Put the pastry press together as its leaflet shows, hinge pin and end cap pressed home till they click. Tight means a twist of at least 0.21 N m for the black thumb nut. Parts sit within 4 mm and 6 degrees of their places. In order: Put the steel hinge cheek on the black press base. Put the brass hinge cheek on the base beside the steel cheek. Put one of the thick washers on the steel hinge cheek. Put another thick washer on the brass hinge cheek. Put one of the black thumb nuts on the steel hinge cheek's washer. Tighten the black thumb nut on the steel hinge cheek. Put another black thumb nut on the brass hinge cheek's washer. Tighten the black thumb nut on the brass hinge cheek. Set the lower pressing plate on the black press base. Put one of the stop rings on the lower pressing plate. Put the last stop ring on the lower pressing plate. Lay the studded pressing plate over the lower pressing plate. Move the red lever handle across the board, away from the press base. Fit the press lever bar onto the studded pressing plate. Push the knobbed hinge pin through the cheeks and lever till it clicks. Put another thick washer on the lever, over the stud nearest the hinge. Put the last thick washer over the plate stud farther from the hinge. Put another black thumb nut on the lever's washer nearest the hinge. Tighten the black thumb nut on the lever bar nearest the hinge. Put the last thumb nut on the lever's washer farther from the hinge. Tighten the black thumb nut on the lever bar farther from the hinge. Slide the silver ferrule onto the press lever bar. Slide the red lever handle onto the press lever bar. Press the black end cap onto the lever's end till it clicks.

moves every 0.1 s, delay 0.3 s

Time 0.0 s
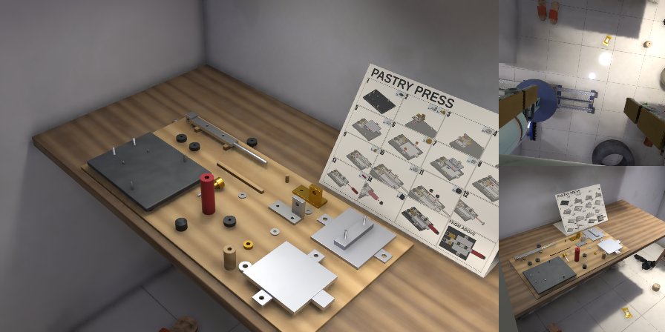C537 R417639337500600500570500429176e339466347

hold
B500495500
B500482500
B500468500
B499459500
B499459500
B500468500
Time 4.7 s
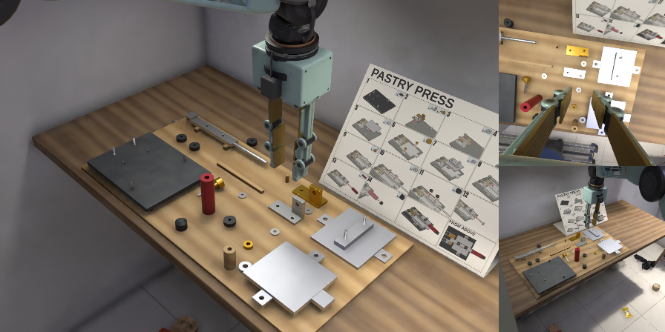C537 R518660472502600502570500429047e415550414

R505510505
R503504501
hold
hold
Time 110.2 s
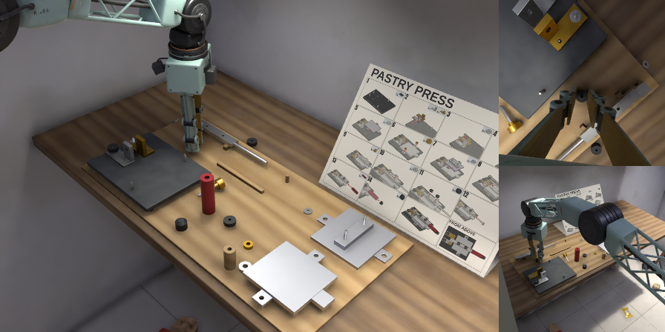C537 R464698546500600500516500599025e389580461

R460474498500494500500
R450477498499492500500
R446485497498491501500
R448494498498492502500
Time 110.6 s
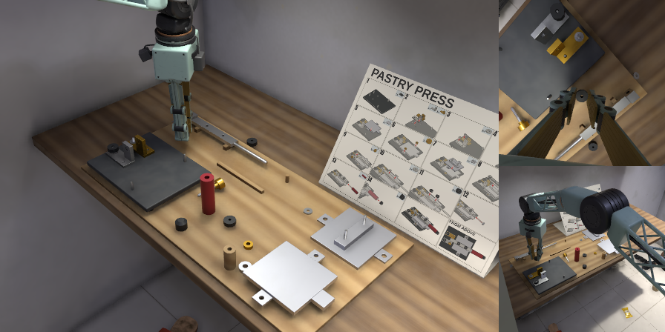C537 R456688545500600501512499599025e385566460

R457499498499494502500
R468501499499495502500
R482507499
R493514500499499502500
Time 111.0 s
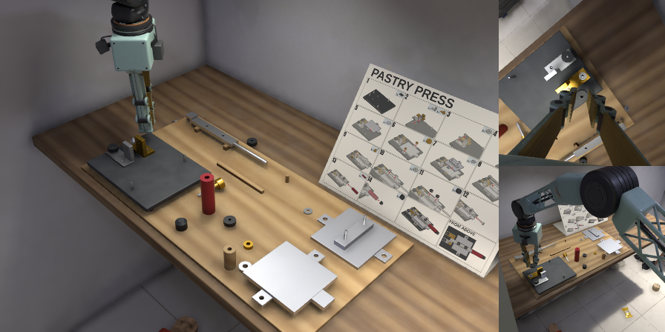C537 R436683544501600501501499600025e372544459

R498511500
hold
hold
hold
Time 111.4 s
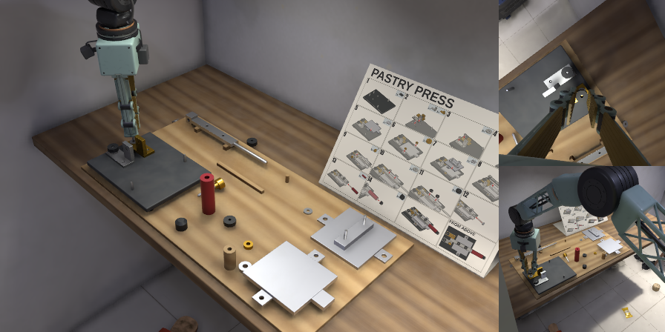C537 R426687544500600500496500600025e368541461

R500502500
R500502500500500499500
R501502500
R500502500500500499500
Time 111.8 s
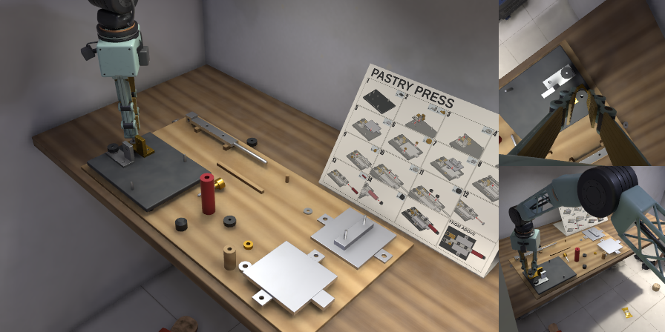C537 R426687544500600500496500600025e368541461

R500503500
R500504500
R500504500
R500505500
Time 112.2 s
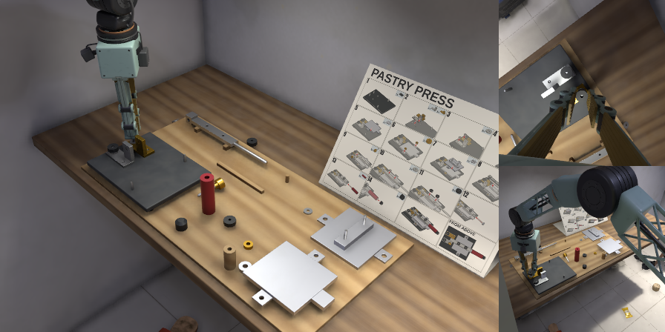C537 R426688544501600500496500600025e368542461

R500506500
R500504500
hold
hold
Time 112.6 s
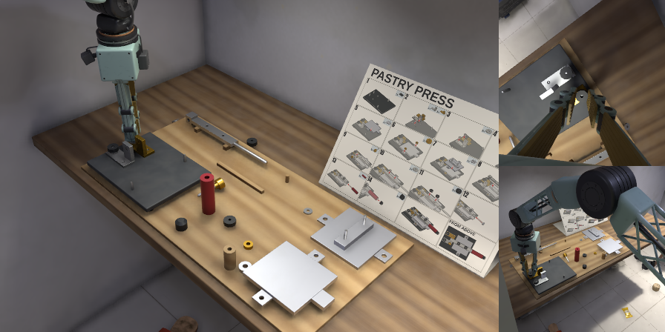C537 R426690544501600500496500600025e368543461

R501501500500517500500
R501501500500534500500
R501502500500540500500
R500502500500540499500
R500502500500540500500
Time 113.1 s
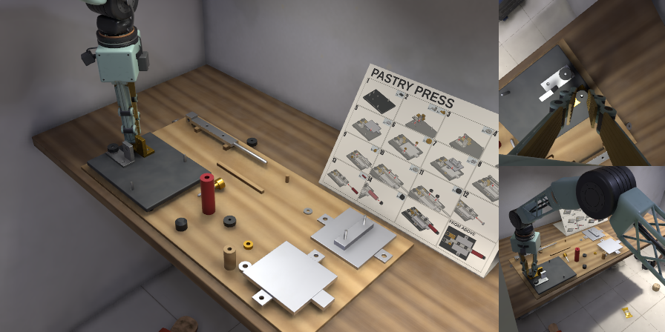C537 R426690544501600500506500600025e368543462

R500502500500540500500
R501502500500540500500
R500502500500540500500
R500502500500541500500
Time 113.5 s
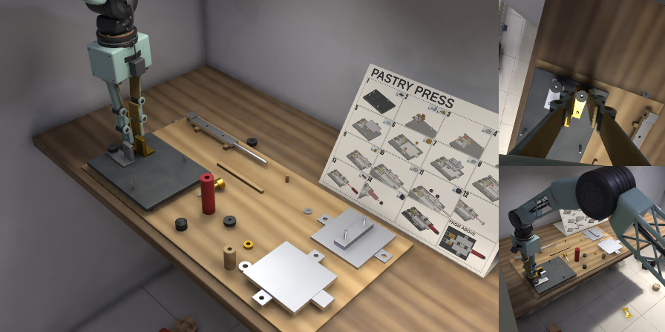C537 R426690544501600500562500578025e368543462

R500502500500541500500
R500502500500540500500
R500502499500540500500
R500502499500540500500
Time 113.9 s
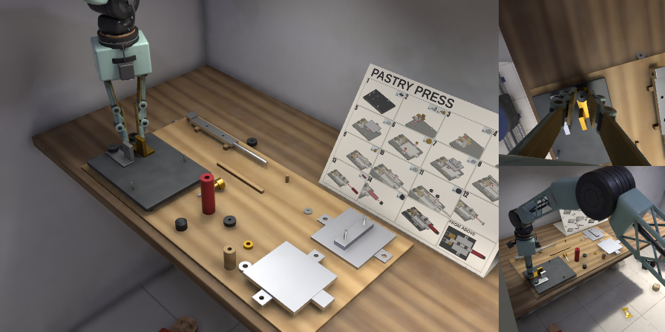C537 R426690544500600499596500528025e368544462

R500502500500540501500
R500502500500537501510
R499502500500520500508
R499502500500499500500
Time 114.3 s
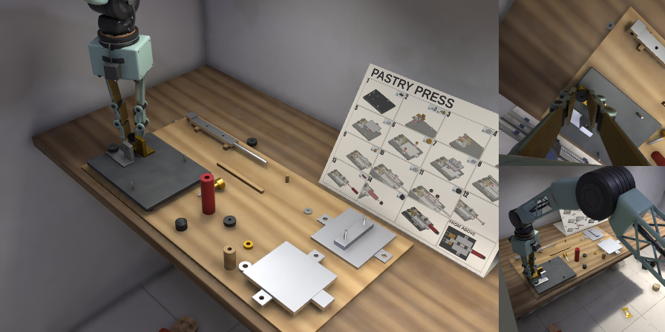C537 R426690544500600499595500468025e369544462

R500501500500478500500
R501499500500465500500
R500498500500460500500
R500499500500460500500
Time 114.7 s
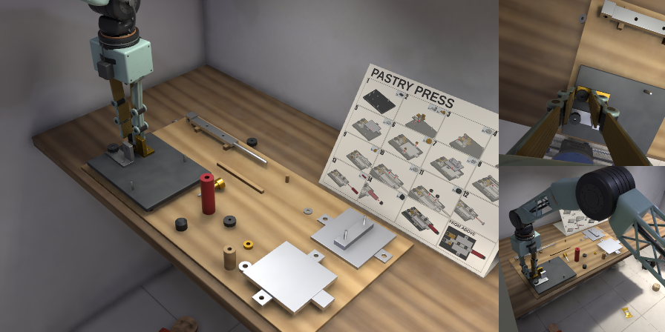C537 R426691544499600499581500441033e369544462

R500499500500460500500
R500500500500460500500
R500500500500460500500
R500499500500460500500
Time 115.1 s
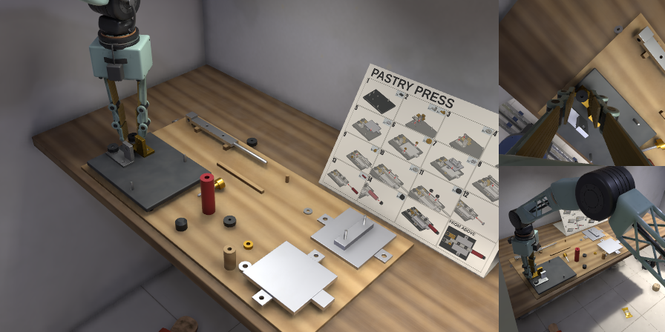C537 R426690544500600499600500494033e369544462

R500499500500460500500
R500500500500460500500
R500500500500460500500
R500500500500460500500
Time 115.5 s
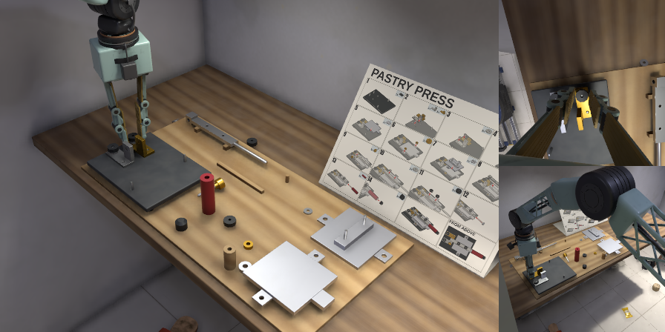C537 R426690544500600499585500553033e368544462

R500500500501460500500
R500500500501461501500
R500500500500471501467
R500501500500490500500
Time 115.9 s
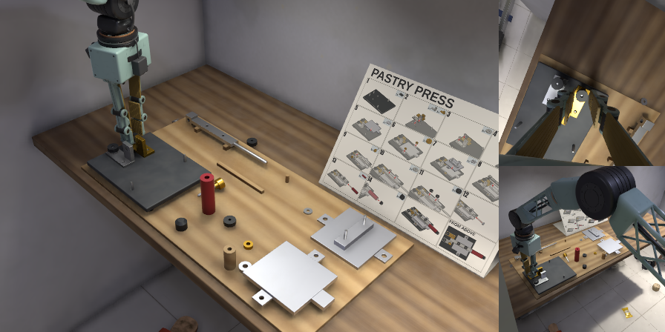C537 R426690544501600499539500592033e368543462

R500500500500511500500
R500499500500528500500
R500499500500537500500
R500499500500540500500
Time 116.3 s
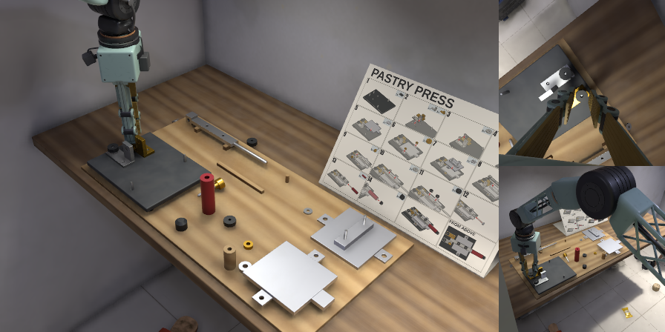C537 R426690544500600500499500600028e369543461

R500499500500541500500
R500499500500541500500
R500499500500540500500
R500499500500540501500
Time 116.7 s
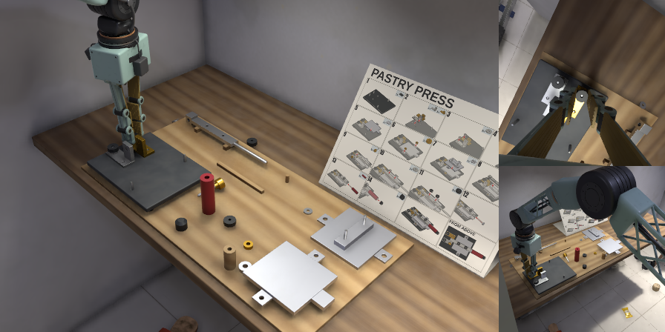C537 R426690544500600500540500592026e369543461

R500499500500540500500
R500499500500540500500
R500499500500540500500
R500499500501540500500
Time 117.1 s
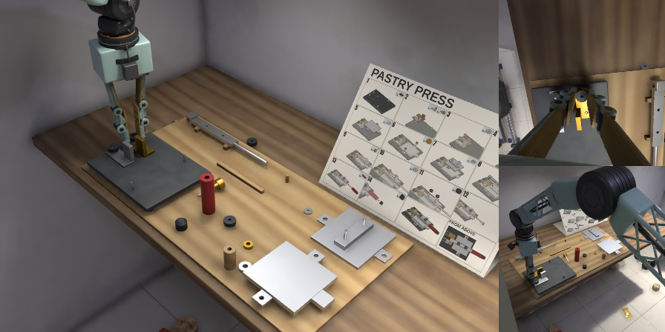C537 R426690544500600500590500544026e369543462

R500499500500540500500
R500499500500540501500
R500499500500538501510
R500499500501521500508
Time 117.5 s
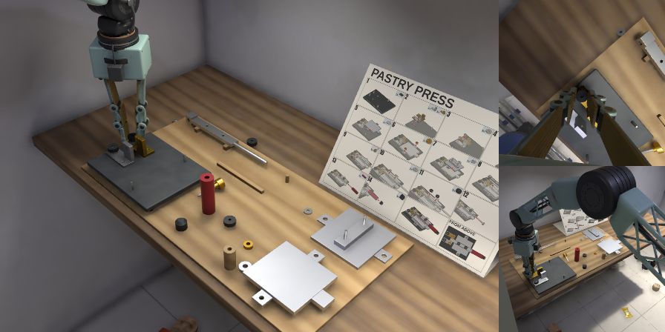C537 R426690544500600500599500484026e369543461

R500499500500500500500
R500500500500480500500
R500501500500466500500
R500500500500460500500
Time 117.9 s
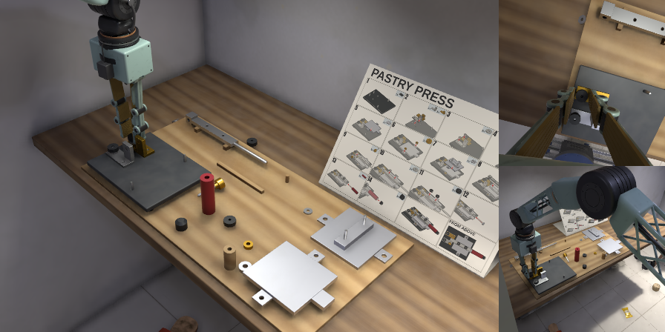C537 R426690544500600500579500439034e369543461

R500500500500460500500
R500500500500460500500
R500500500500460500500
R500500500500460500500
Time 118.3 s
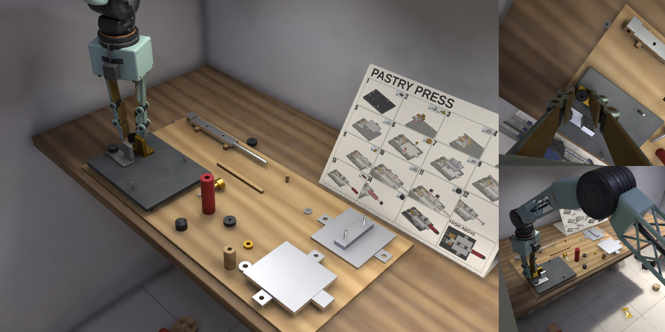C537 R426690544500600500597500478034e369543461

R500500500501460500500
R500500500501460500500
R500500500500460500500
R500501500500460499500
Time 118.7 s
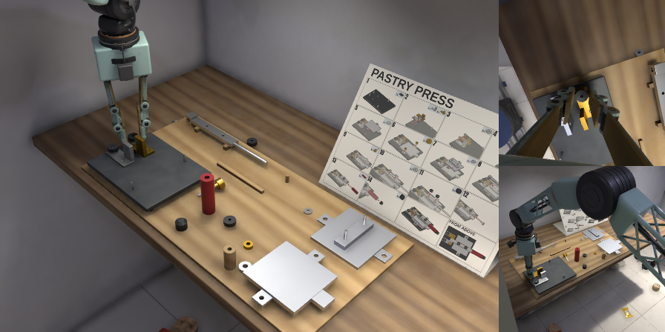C537 R426690544500600500593500538034e369544462

R500500500500460499500
R499499500500460500500
R500500500500460500500
R500501499500469500466
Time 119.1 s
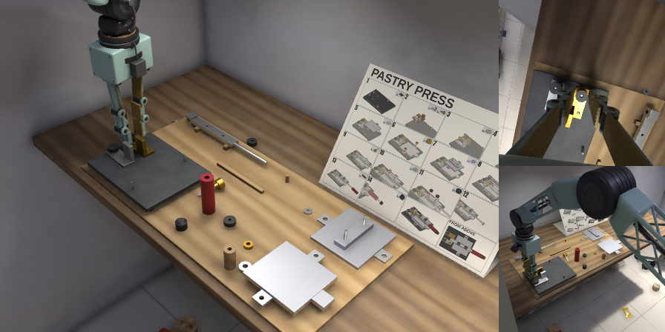C537 R426690544500600500560500580034e369543461

R500500500500489500500
R500500500500510500500
R500500500500528500500
R500500500500538500500
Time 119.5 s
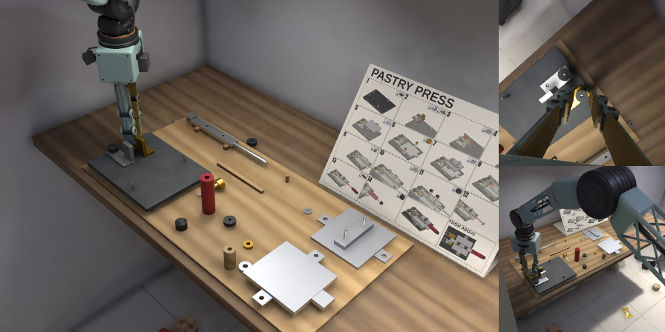C537 R426690544500600500500500600034e369543461

R500500500500541500500
R500500500500541500500
R500500500500540501500
R500500500500540501500
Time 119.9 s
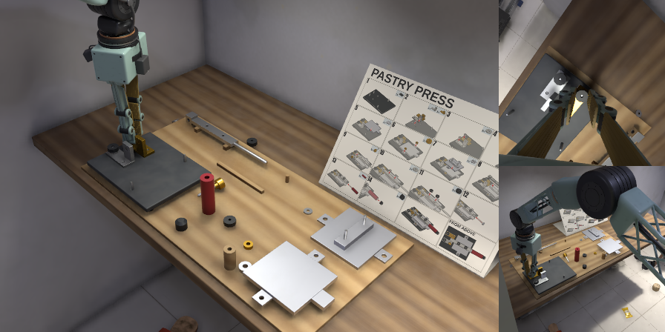C537 R426690544500600500526500597027e369543461

R500500500500540500500
R500500500500540500500
R500500500500540501500
R500500500500540501500
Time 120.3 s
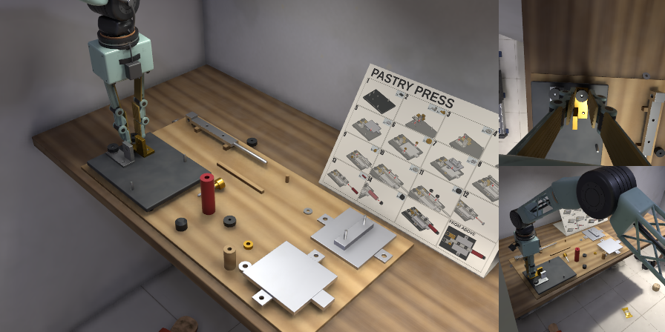C537 R426690544500600501582500557027e369543461

R500500500500540500500
R500500500500540500500
R500500500500540501500
R500500500500538501510
